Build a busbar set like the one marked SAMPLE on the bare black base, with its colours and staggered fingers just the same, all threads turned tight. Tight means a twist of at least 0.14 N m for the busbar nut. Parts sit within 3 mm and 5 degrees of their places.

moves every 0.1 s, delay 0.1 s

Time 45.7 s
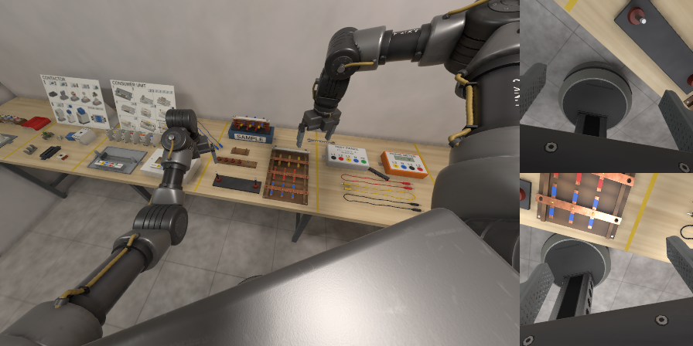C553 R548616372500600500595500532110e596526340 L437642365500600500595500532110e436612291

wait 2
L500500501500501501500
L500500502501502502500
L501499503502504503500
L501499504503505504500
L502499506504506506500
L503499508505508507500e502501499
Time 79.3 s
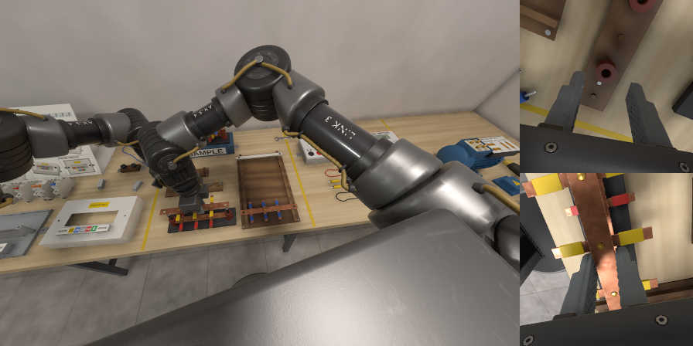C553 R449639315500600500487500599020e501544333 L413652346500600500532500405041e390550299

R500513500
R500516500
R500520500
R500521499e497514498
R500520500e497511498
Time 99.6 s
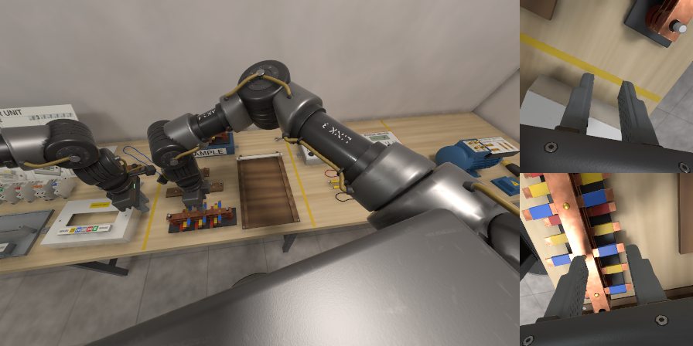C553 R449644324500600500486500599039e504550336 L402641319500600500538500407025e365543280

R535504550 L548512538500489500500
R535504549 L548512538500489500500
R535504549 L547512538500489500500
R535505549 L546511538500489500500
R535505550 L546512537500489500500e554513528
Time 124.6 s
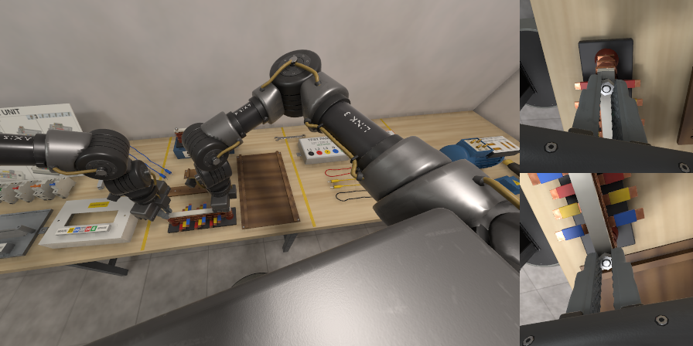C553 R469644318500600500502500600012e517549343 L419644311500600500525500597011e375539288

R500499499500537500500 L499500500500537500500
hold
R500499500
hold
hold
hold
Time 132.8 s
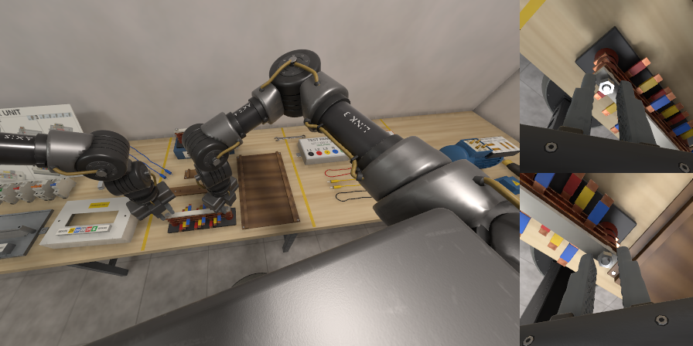C553 R469644318500600500553500585022e517549343 L419644311500600500571500570022e376537288

R500500499500449500500e496489497 L500500500500450500500
R500499499500442500500 L500500499500443500500
R500499499500442500500 L500500499500442500500
R500499500500442500500e495488496 L500500500500441500500e500505500
R500500500500442500500 L501500501500441500500
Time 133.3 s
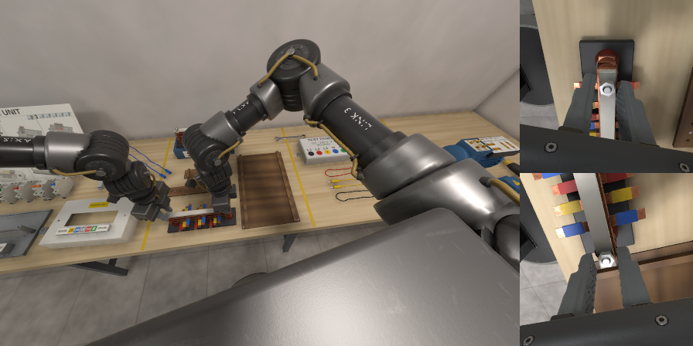C553 R469643318500600500478500597022e516544342 L419644311500600500501500600022e374540287

R500500500500441500500 L500500500499442500500
R500500500500442500500e494489495 L500500499499442500500
R500500500500442500500 L500499500500442500500
R500500500500442500500 L500500500500442501500
R501500499500442500500e494488494 L500500500500442500500e499505499
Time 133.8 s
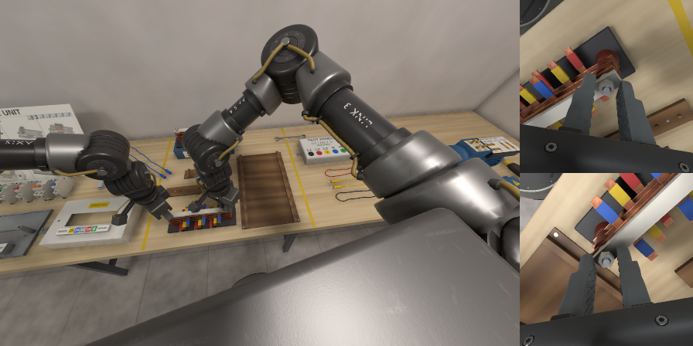C553 R469644318500600500406500535022e513539340 L419644311500600500417500555022e373543287

R500499500500442500500 L500500500500441500500
R500499500500441500500 L501499500500441500500
R500500500500441500500 L501500499500441500500
R500500500500442500500e499498499 L500500500500442500500e499505499
R500500500500442500500 L500500500500442500500
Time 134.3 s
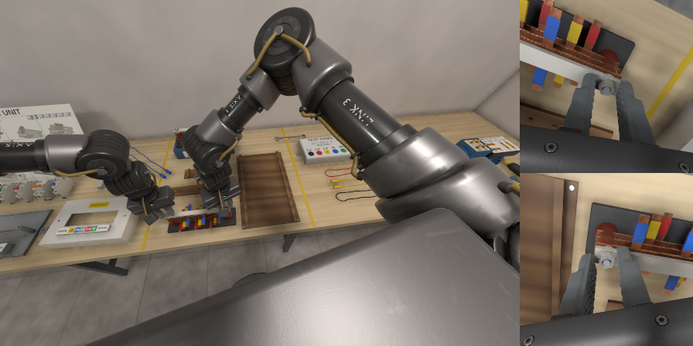C553 R469644318500600500420500440022e511533337 L419644311500600500408500461022e371546286

R500500500500442500500e501500501 L500500500499442500500
R501500500500441500500 L500500500499441500500
R500500500499441500500e499498499 L500500500500441500500
R500499500500441500500e501502501 L500500499500442500500
R500500500500441500500 L500500500500441500500
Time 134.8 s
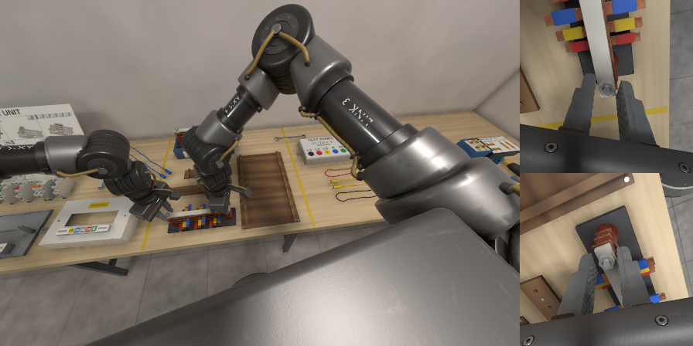C553 R469644318500600500506500400022e510532337 L419644311500600500483500402022e370549285

R501500500500442500500e503503502 L500500500500442500500e499502501
R500500500500442500500 L501500500500441500500e503494502
R500500500499442500500e500499500 L501499500500442500500e503492502
R500499500500442500500e501501501 L500499500499442500500
R501500500500453500478 L500500500499453500478
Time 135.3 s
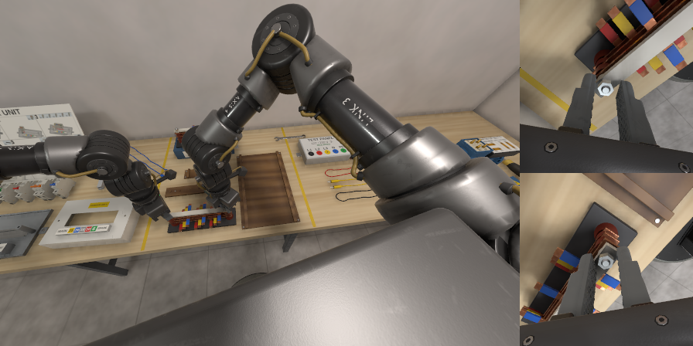C553 R469644318500600500587500451022e510533337 L419644311500600500573500432022e371549286

R500500500500473500500 L500500500500473500500
L500500500
hold
R501500499500514500500 L500500499500514500500
R501500499500535500500 L500500499500535500500e502496501
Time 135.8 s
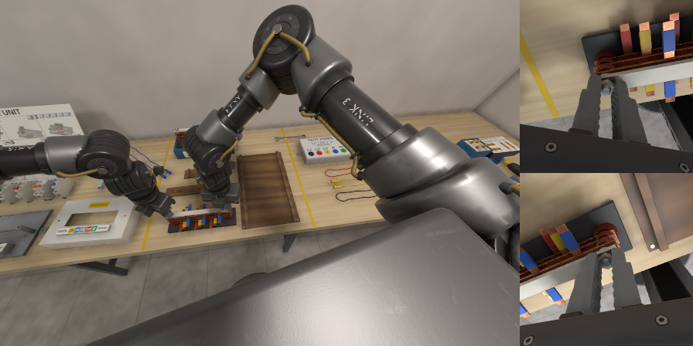C553 R469644318500600500600500492012e511533337 L419644311500600500595500470012e370550285

R501500499500551500500 L500500499500551500500
R500500500500557500500 L500500499500557500500
R500500500500558500500 L500500499500558500500e501493501
R500500500500558500500 L500500500500559500500
R500500500500558500500 L500500500500559500500
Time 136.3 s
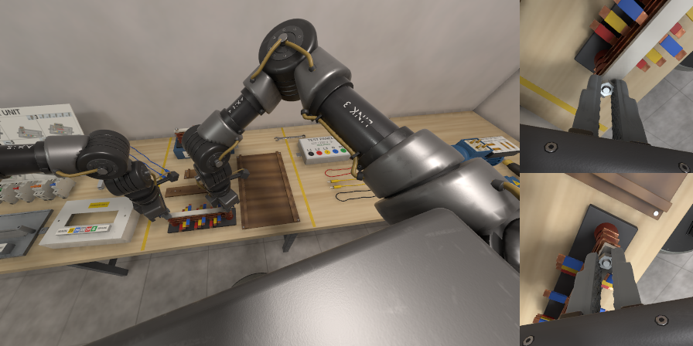C553 R469644318500600500565500424012e513538340 L419644311500600500546500411012e371548286

R500500500500558500500 L500500500500559500500e503493502
R500500500500558500500 L500500500501558500500
R500500500500558500500 L500500500501558500500
R500500500500559500500 L500500500501559500500
R500500500500558500500e503509502 L500500500501558500500e502493501
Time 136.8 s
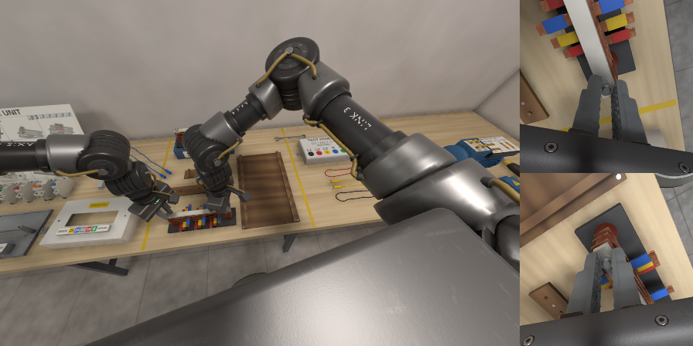C553 R469644318500600500472500404012e516545342 L419644311500600500450500413011e372545287

R500500500500558500500 L500500500501558500500
R500500500500557500500 L500500500500558500500
R500500500500558500500 L500500500500559500500e502493501
R500500500500558500500e500500500 L500500500500558500500
R501500500500558500500 L500500500500558500500
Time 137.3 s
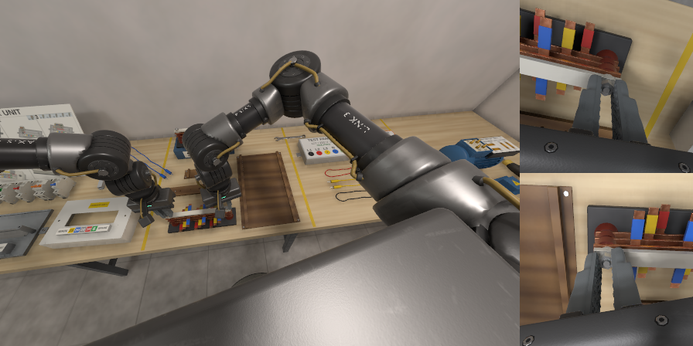C553 R469644318500600500405500470012e518550343 L419644311500600500400500495011e374542287

R501500500500558499500e500499501 L500500500500559500500
R501500500500558499500e498497499 L500500500500558500500
R501500500500558499500e499495500 L500500500500558500500
R501499500500558500500 L500500500500558499500e498501498
R501499500500558500500e502503501 L500500500500559499500
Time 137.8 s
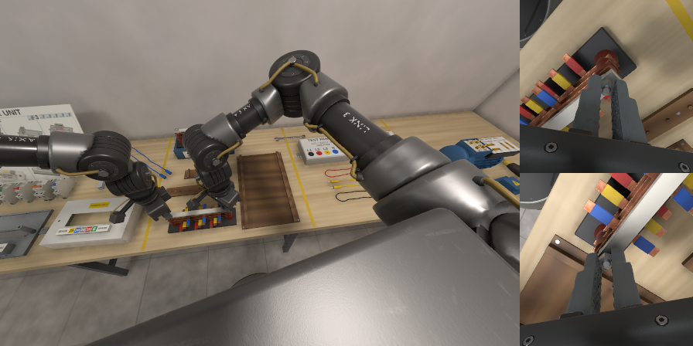C553 R469644318500600500423500563012e517549343 L419644311500600500441500580011e375539288

R501499500500559500500e500499500 L500500500500559500500
R501499500500558500500 L500500500500558500500
R501499500500558500500e502504502 L500500500500558500500
R501499500499558500500e500498499 L500500500500558500500
R501499500499547500500 L500499500500547500500
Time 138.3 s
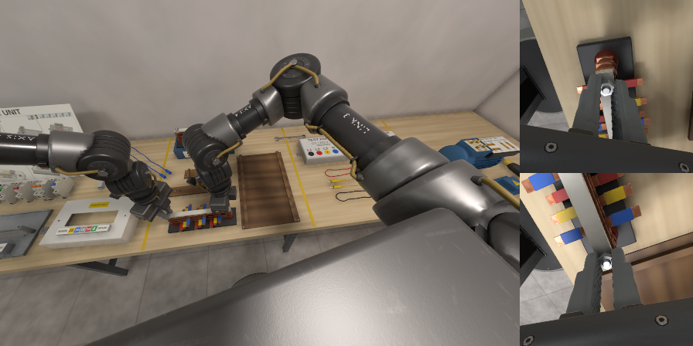C553 R469644318500600500510500599012e518551343 L419644311500600500535500594011e376537289

R501499499500526500500e500495500 L500499499500526500500
L500499500500508500500
hold
hold
R500499500500500500510 L500499499500501500510
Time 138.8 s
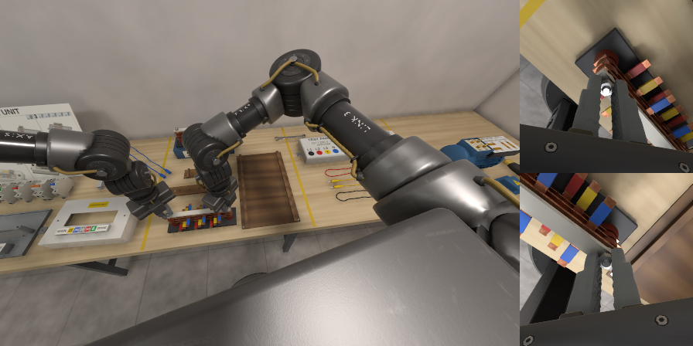C553 R469643318500600500551500586012e517549343 L419644311500600500571500571011e377536289

R500499500500501500500
L500500499
R501500500500495500500 L500501500500495500500
R500501500500476500500 L500501500500477500500
R500500500500457500500e497491498 L500500500500457500500
